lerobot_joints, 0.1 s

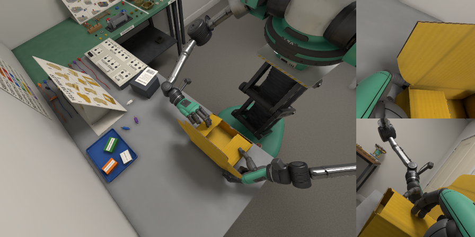R joints 52 35 -60 70 139 -68 -97, 482 -33 875, -9 66 -74, -11 73 67, 56, tips 16 12 124, 24 82 125, 7 84 125, -10 41 65, -21 39 59. L joints 36 66 -54 103 97 -26 51, 498 166 860, -3 -89 -45, -92 -15 37, 93, tips 15 6 124, 24 -102 125, 6 -103 125, -10 -40 66, -21 -39 59. Torso joints 267. Base. Camera 713 238 1559, -20 -45 -87, -81 57 -12
{"right_j1.pos": 52.1, "right_j2.pos": 34.9, "right_j3.pos": -59.7, "right_j4.pos": 70.1, "right_j5.pos": 138.7, "right_j6.pos": -68.3, "right_j7.pos": -96.6, "right_grip.pos": 58, "right_thumb_x.pos": 15.5, "right_thumb_y.pos": 12.2, "right_thumb_z.pos": 124.2, "right_index_x.pos": 23.6, "right_index_y.pos": 82.2, "right_index_z.pos": 125.3, "right_middle_x.pos": 6.6, "right_middle_y.pos": 84.2, "right_middle_z.pos": 124.9, "right_ring_x.pos": -9.7, "right_ring_y.pos": 40.5, "right_ring_z.pos": 65.5, "right_little_x.pos": -21.3, "right_little_y.pos": 38.9, "right_little_z.pos": 59.4, "left_j1.pos": 35.9, "left_j2.pos": 65.8, "left_j3.pos": -54.1, "left_j4.pos": 102.7, "left_j5.pos": 97.2, "left_j6.pos": -25.6, "left_j7.pos": 50.8, "left_grip.pos": 97, "left_thumb_x.pos": 15.2, "left_thumb_y.pos": 6.0, "left_thumb_z.pos": 124.0, "left_index_x.pos": 23.7, "left_index_y.pos": -102.3, "left_index_z.pos": 125.3, "left_middle_x.pos": 6.4, "left_middle_y.pos": -102.5, "left_middle_z.pos": 125.5, "left_ring_x.pos": -9.7, "left_ring_y.pos": -40.1, "left_ring_z.pos": 66.4, "left_little_x.pos": -21.3, "left_little_y.pos": -39.1, "left_little_z.pos": 59.5, "t1.pos": 266.6, "forward.pos": 0.0, "left.pos": 0.0, "turn_left.pos": 0.0}

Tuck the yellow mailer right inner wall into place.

{"right_j1.pos": 53.4, "right_j2.pos": 34.8, "right_j3.pos": -61.3, "right_j4.pos": 71.3, "right_j5.pos": 135.9, "right_j6.pos": -66.4, "right_j7.pos": -94.3, "right_grip.pos": 44, "right_thumb_x.pos": 15.0, "right_thumb_y.pos": 16.9, "right_thumb_z.pos": 123.7, "right_index_x.pos": 23.7, "right_index_y.pos": 79.1, "right_index_z.pos": 125.3, "right_middle_x.pos": 6.7, "right_middle_y.pos": 80.1, "right_middle_z.pos": 124.5, "right_ring_x.pos": -9.7, "right_ring_y.pos": 40.5, "right_ring_z.pos": 64.4, "right_little_x.pos": -20.8, "right_little_y.pos": 38.9, "right_little_z.pos": 58.3, "left_j1.pos": 35.8, "left_j2.pos": 65.6, "left_j3.pos": -54.1, "left_j4.pos": 102.3, "left_j5.pos": 97.1, "left_j6.pos": -25.5, "left_j7.pos": 50.1, "left_grip.pos": 95, "left_thumb_x.pos": 10.0, "left_thumb_y.pos": 3.4, "left_thumb_z.pos": 123.6, "left_index_x.pos": 23.6, "left_index_y.pos": -101.9, "left_index_z.pos": 125.4, "left_middle_x.pos": 6.4, "left_middle_y.pos": -102.1, "left_middle_z.pos": 125.5, "left_ring_x.pos": -9.7, "left_ring_y.pos": -40.5, "left_ring_z.pos": 66.3, "left_little_x.pos": -21.6, "left_little_y.pos": -39.4, "left_little_z.pos": 59.2, "t1.pos": 266.4, "forward.pos": 0.0, "left.pos": 0.1, "turn_left.pos": 0.0}
